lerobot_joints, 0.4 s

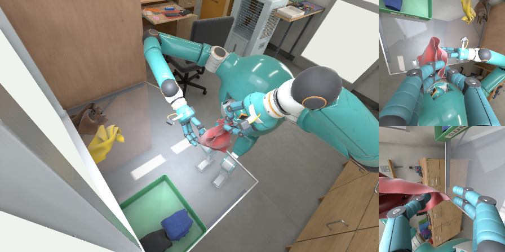R joints 114 76 -83 123 129 -21 142, 457 21 991, 10 89 -44, -1 -45 -89, 42, tips 0 -30 145, 12 29 147, -12 30 146. L joints 141 71 -70 86 -47 95 -34, 470 110 1190, 0 -47 -88, -7 -88 47, 0, tips 0 7 146, 12 -3 147, -12 -3 148. Torso joints 377. Base. Camera 814 227 1574, -50 -38 -78, -71 69 12
{"right_j1.pos": 114.4, "right_j2.pos": 75.9, "right_j3.pos": -82.5, "right_j4.pos": 122.9, "right_j5.pos": 129.0, "right_j6.pos": -20.7, "right_j7.pos": 142.4, "right_grip.pos": 33, "right_thumb_x.pos": 0.0, "right_thumb_y.pos": -29.8, "right_thumb_z.pos": 145.2, "right_index_x.pos": 11.5, "right_index_y.pos": 29.0, "right_index_z.pos": 146.6, "right_middle_x.pos": -11.5, "right_middle_y.pos": 29.8, "right_middle_z.pos": 146.3, "left_j1.pos": 141.4, "left_j2.pos": 71.2, "left_j3.pos": -69.7, "left_j4.pos": 86.4, "left_j5.pos": -46.8, "left_j6.pos": 94.7, "left_j7.pos": -34.2, "left_grip.pos": 0, "left_thumb_x.pos": 0.0, "left_thumb_y.pos": 7.2, "left_thumb_z.pos": 146.0, "left_index_x.pos": 11.5, "left_index_y.pos": -2.9, "left_index_z.pos": 147.1, "left_middle_x.pos": -11.5, "left_middle_y.pos": -3.4, "left_middle_z.pos": 147.8, "t1.pos": 377.5, "forward.pos": 0.0, "left.pos": 0.0, "turn_left.pos": 0.0}

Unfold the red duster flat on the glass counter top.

{"right_j1.pos": 91.1, "right_j2.pos": 73.1, "right_j3.pos": -63.6, "right_j4.pos": 122.6, "right_j5.pos": 139.2, "right_j6.pos": -16.7, "right_j7.pos": 123.3, "right_grip.pos": 33, "right_thumb_x.pos": 0.0, "right_thumb_y.pos": -30.8, "right_thumb_z.pos": 145.2, "right_index_x.pos": 11.5, "right_index_y.pos": 29.5, "right_index_z.pos": 146.4, "right_middle_x.pos": -11.5, "right_middle_y.pos": 28.8, "right_middle_z.pos": 146.3, "left_j1.pos": 141.4, "left_j2.pos": 71.3, "left_j3.pos": -69.7, "left_j4.pos": 86.4, "left_j5.pos": -46.8, "left_j6.pos": 94.7, "left_j7.pos": -34.2, "left_grip.pos": 0, "left_thumb_x.pos": 0.0, "left_thumb_y.pos": -17.9, "left_thumb_z.pos": 131.7, "left_index_x.pos": 11.5, "left_index_y.pos": 16.4, "left_index_z.pos": 136.5, "left_middle_x.pos": -11.5, "left_middle_y.pos": 18.6, "left_middle_z.pos": 136.1, "t1.pos": 377.5, "forward.pos": 0.0, "left.pos": 0.0, "turn_left.pos": 0.0}
